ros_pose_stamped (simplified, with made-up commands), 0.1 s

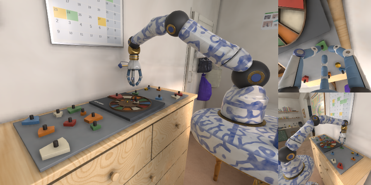R 635 15 81, 0 0 -100, 59 -81 0, 23, tips 0 -20 147, 17 10 146, -17 9 146. Base. Camera 26 662 266, 63 -73 -27, -75 -66 2
pose: {position: {x: 0.6352, y: 0.0145, z: 0.0808}, orientation: {x: -0.952, y: -0.308, z: 0.000, w: 0.002}}
gripper: {position: 0.0235}
thumb: {thumb_x: 0.0000, thumb_y: -0.0200, thumb_z: 0.1465}
index: {index_x: 0.0172, index_y: 0.0096, index_z: 0.1465}
middle: {middle_x: -0.0171, middle_y: 0.0095, middle_z: 0.1462}
base: {forward: 0.0000, left: 0.0000, turn_left: 0.000}

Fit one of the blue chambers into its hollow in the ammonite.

pose: {position: {x: 0.6433, y: -0.0496, z: 0.0806}, orientation: {x: -0.947, y: -0.320, z: 0.000, w: 0.000}}
gripper: {position: 0.0237}
thumb: {thumb_x: 0.0000, thumb_y: -0.0198, thumb_z: 0.1465}
index: {index_x: 0.0176, index_y: 0.0095, index_z: 0.1464}
middle: {middle_x: -0.0172, middle_y: 0.0094, middle_z: 0.1461}
base: {forward: -0.0001, left: 0.0001, turn_left: 0.000}
